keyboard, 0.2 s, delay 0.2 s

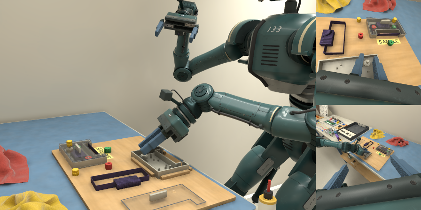R 57 13 1122, -28 47 -84, -96 -15 23, 110. L -32 303 802, -76 63 -13, -18 -1 98, 24. Base. Camera 350, 0 23 97, 100 -1 0

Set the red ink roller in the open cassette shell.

L> a32 s19 i1 q7 l1 z8
